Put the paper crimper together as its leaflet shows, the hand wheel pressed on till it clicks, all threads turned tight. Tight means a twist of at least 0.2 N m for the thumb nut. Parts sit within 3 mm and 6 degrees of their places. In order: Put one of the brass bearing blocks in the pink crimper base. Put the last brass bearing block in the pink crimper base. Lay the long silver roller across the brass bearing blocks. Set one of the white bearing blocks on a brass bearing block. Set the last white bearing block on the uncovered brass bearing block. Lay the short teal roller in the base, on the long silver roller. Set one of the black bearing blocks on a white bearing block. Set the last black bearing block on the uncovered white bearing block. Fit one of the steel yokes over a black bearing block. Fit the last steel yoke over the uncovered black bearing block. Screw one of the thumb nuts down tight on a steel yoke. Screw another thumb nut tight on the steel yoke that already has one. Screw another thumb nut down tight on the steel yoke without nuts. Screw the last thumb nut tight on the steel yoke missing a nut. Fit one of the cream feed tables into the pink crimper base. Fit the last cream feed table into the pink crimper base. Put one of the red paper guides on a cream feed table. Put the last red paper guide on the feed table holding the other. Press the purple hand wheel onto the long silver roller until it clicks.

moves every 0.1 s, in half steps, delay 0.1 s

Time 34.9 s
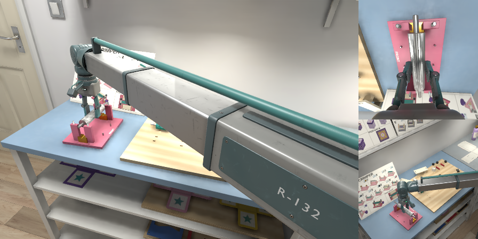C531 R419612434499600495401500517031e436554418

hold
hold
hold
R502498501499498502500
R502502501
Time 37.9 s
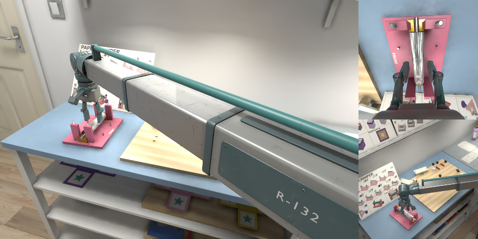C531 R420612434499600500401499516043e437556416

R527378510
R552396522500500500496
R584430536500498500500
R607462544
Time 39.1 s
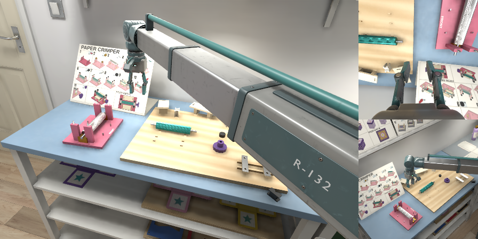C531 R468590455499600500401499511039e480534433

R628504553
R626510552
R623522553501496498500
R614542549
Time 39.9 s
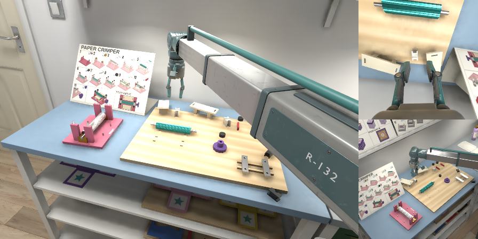C531 R502602469500600500400500509039e510543445

R509542504
hold
hold
R500500500500498500500
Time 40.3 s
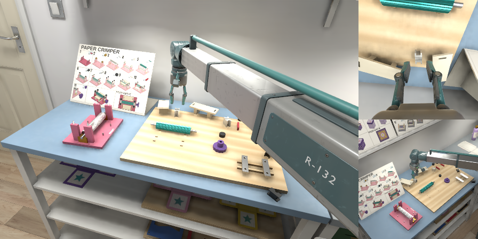C531 R505609470500600500400500509039e513551446

hold
hold
R498522499500502500500
R498544499
R498560499
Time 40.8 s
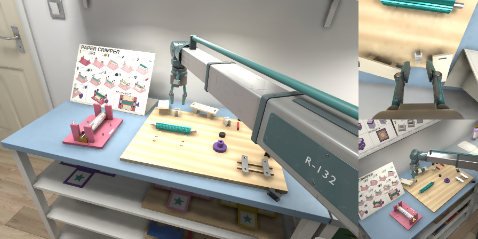C531 R505610470500600500400500508039e512553446

R500560500500502500500
R500544500
R500528500
hold
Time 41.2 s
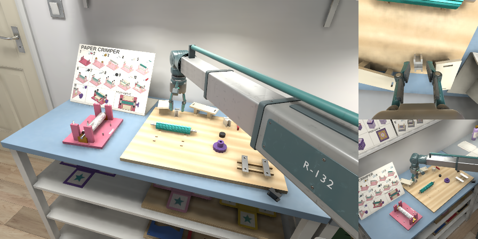C531 R504619470500600500400500509039e512561446

hold
hold
R500500500500500500461
hold
hold
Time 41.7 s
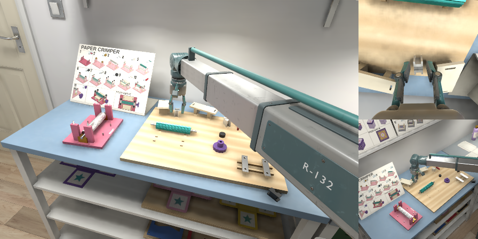C531 R504620470500600500400500509037e512561446

hold
hold
hold
hold
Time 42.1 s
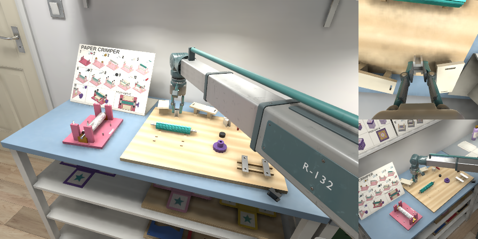C531 R504620470500600500400500509020e512561446

hold
R498468499
R493436496500504500500
R477406485500512500500
R457400471500522500500
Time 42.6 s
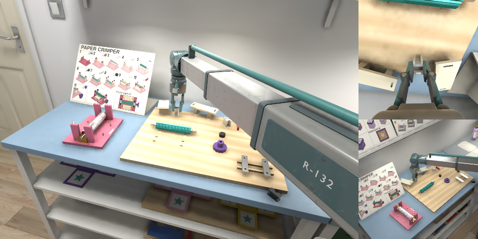C531 R504614469500600500401500511020e511554445

R437416458500534500500
R422440448498542499500
R415464444498546499500
R410480443500548500500
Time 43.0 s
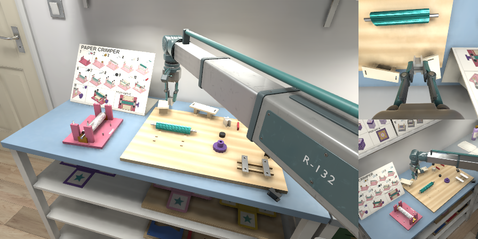C531 R493601463500600500404500529020e501544438

R410486443500548500500
R411488442500548500500
R411490442500546500500
R411490442500548500500
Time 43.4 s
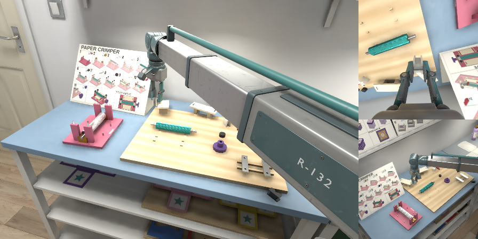C531 R478598453501600500416500554020e488542430

R411490442500548500500
R410490443499548502500
R410490443499548502500
R410490443499548502500
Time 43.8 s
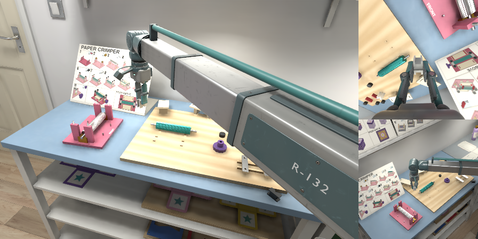C531 R464596444501600500434500575020e475540421

R410490441500548500500
R411490442500548500500
R411490442500546500500
R411490442500546500500
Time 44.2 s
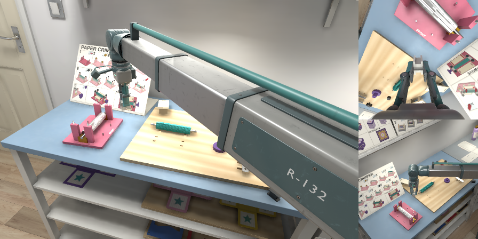C531 R449595434501600500457500590020e461539413

R411490442500548500500
R410490441500548500500
R410488443500548500500
R410490443500548500500
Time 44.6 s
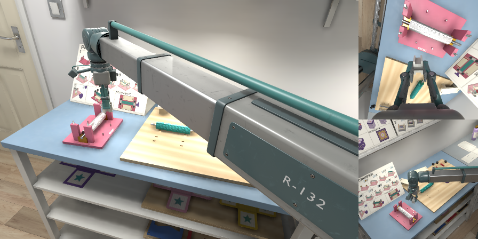C531 R434593425501600500483500599020e448537405

R413502443499546502500
R418518446499544502500
R440540460499532502500
R462552475500520500500
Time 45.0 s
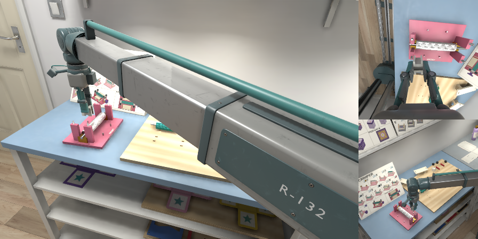C531 R419594416500600500510500600020e436539397

R483544489500510500500
R493526496
hold
hold
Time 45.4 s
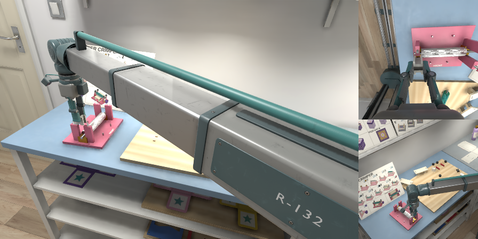C531 R416601413500600500516500599020e434544396

hold
hold
R500502500502500501500
R500504500
R500510500
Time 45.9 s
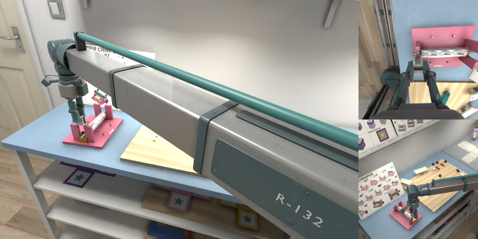C531 R416601413500600500516500599020e434544396

R500512500
R500512500
hold
hold
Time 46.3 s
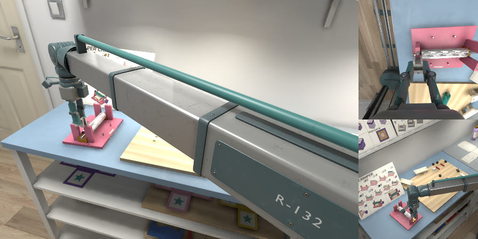C531 R416603413500600500516500599020e434546396

hold
R500504500
R500520500
R500538500
R500550500
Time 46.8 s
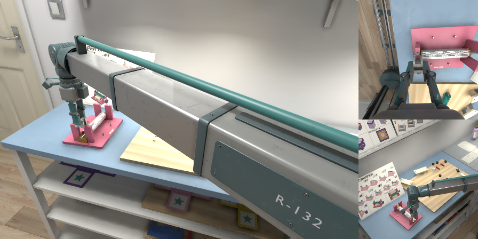C531 R416604413500600500516500599020e434548396

R500552500
R500542500
R500532500
R500518500
